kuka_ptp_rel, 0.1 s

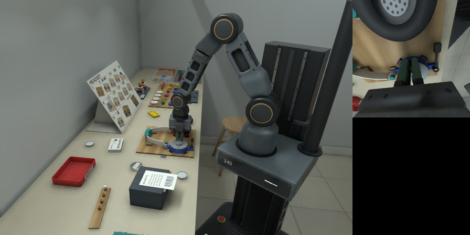R joints 74 26 131 0 23 -109, 154 -318 40, 0 0 -100, -58 81 0, 8. Torso joints 503. Base. Camera 900 311 621, -67 -59 -44, -67 74 3

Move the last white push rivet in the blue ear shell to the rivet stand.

PTP_REL {A1 -0.02, A2 -0.30, A3 -0.04, A4 -0.01, A5 0.37, A6 0.03}
GRIP(0.0)
